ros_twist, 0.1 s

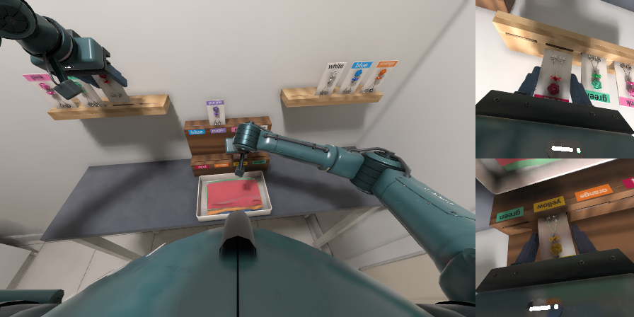R 538 -9 114, 59 7 -80, -10 99 1, 63. L 532 333 372, 66 6 -75, -11 99 -1, 55. Base. Head 0 48. Camera 108 0 543, 67 0 -74, 0 -100 0

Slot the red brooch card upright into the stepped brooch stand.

right_twist: {linear: {x: -0.020, y: 0.000, z: 0.010}, angular: {x: 0.00, y: 0.00, z: 0.00}}
right_gripper: {position: 0.063}
left_twist: {linear: {x: -0.020, y: -0.004, z: 0.005}, angular: {x: 0.00, y: 0.00, z: 0.00}}
left_gripper: {position: 0.052}
cmd_vel: {linear: {x: 0.000, y: 0.000}, angular: {z: 0.00}}
head: {pan: 0.00, tilt: 0.00}
